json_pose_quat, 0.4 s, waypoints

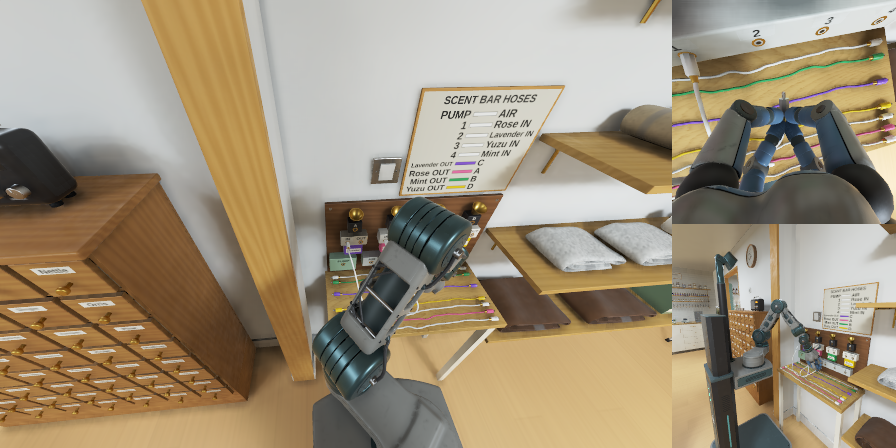R 475 -215 98, 38 -21 -90, -81 -55 -22, 7, tips 0 -14 155, 15 0 156, 0 12 158, -9 0 158. Base. Camera 24 154 810, 75 -8 -66, -11 -99 0
{"arm": {"position": [0.475, -0.215, 0.098], "rotation": [0.003, -0.852, 0.475, -0.222], "gripper": 0.007, "thumb": [0.000, -0.014, 0.155], "index": [0.015, 0.000, 0.156], "middle": [0.000, 0.012, 0.158], "ring": [-0.009, 0.000, 0.158]}, "base": [0.000, 0.000, 0.000]}

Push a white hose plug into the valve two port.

{"arm": {"position": [0.501, -0.206, 0.097], "rotation": [0.009, -0.893, 0.389, -0.226], "gripper": 0.000, "thumb": [0.000, 0.012, 0.137], "index": [-0.025, 0.000, 0.123], "middle": [0.000, -0.034, 0.118], "ring": [0.034, 0.000, 0.117]}}
